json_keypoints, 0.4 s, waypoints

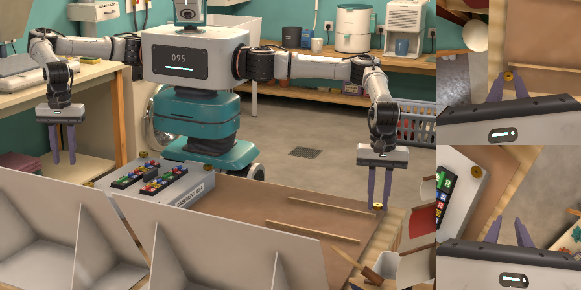R 497 -184 111, 0 0 -100, 41 -91 1, 37. L 229 667 37, 0 0 -100, 26 -97 0, 26. Base. Camera 1746 979 749, -83 -44 -34, -46 89 -1
{"right": {"points": [496.4, -183.8, 230.9, 485.0, -158.6, 110.8, 508.5, -210.1, 111.1]}, "left": {"points": [229.0, 667.3, 157.3, 235.0, 645.3, 37.3, 223.4, 689.4, 37.3]}, "base": [0.0, 0.0, 0.000]}

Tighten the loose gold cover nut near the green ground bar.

{"right": {"points": [411.4, -129.6, 231.0, 390.4, -110.6, 111.0, 432.5, -148.5, 111.0]}, "left": {"points": [260.4, 621.8, 220.3, 264.0, 612.4, 100.3, 255.7, 630.6, 100.3]}}
